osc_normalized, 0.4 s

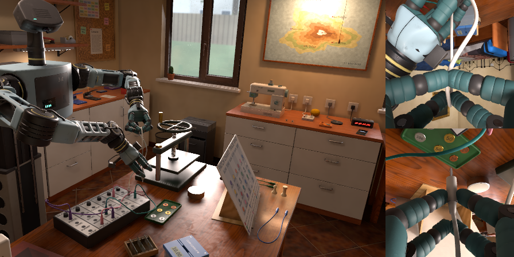R 507 15 955, 55 34 -77, -51 86 1, 5, tips 18 -8 130, 19 13 130, -19 5 130, -19 -5 130. L 468 51 1103, 44 -74 -50, 86 51 0, 0, tips 19 4 110, 19 -6 110, -19 -6 129, -19 7 129. Base. Camera 943 -1064 1509, -22 93 -30, 97 25 6

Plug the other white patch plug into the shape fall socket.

[-0.103, -0.156, -0.016, 0.031, -0.028, -0.014, 1.00, 0.000, 0.000, 0.000, 0.000, 0.000, 0.000, 0.000, 0.000, 0.000, 0.000, 0.000, 0.000, -0.109, -0.156, -0.038, 0.000, 0.000, 0.000, 1.00, 0.000, 0.000, 0.000, 0.000, 0.000, 0.000, 0.000, 0.000, 0.000, 0.000, 0.000, 0.000, 0.000, 0.000, 0.000]
